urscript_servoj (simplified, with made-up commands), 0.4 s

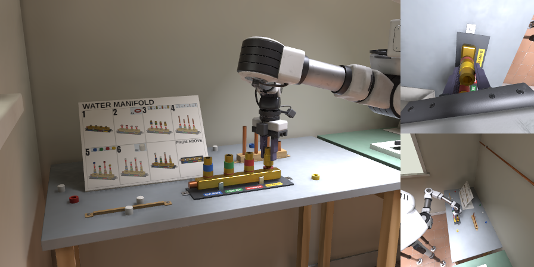R joints -59 106 100 129 83 73 -149, 610 -28 913, 0 0 -100, -99 17 0, 30. Torso joints 666. Base. Camera -32 1021 1292, 65 -72 -24, -75 -66 -2
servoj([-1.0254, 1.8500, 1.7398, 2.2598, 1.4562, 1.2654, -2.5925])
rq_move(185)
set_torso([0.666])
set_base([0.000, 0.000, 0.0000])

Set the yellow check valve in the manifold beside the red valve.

servoj([-1.0235, 1.8371, 1.7456, 2.2577, 1.4688, 1.2687, -2.4025])
rq_move(253)
